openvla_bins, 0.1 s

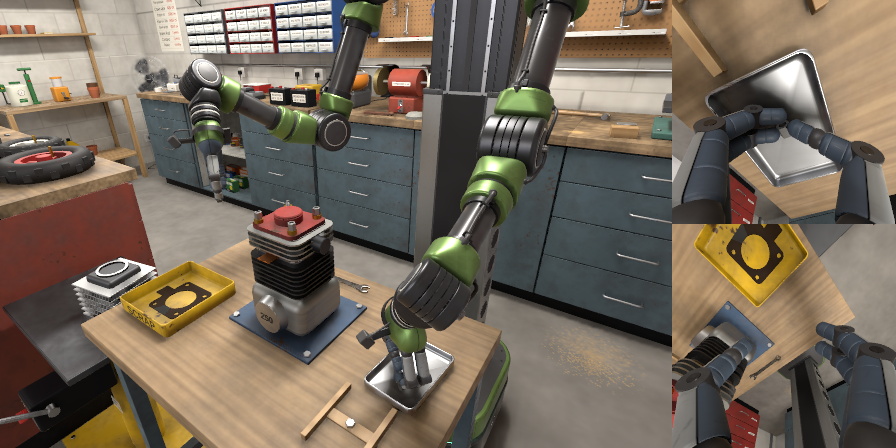R -270 -82 887, 4 90 44, -28 -41 87, 70, tips 0 -45 145, 12 43 147, -12 43 146. L 116 267 680, 4 90 44, -33 -40 86, 4, tips 0 12 128, 12 -6 130, -12 -11 130. Base. Camera 549, -4 -90 -44

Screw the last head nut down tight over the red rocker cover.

128 128 128 128 128 128 142 128 128 128 128 128 128 128 128 128 128 122 125 128 128 128 1 128 127 128 128 128 128 128 128 128 128 128 128
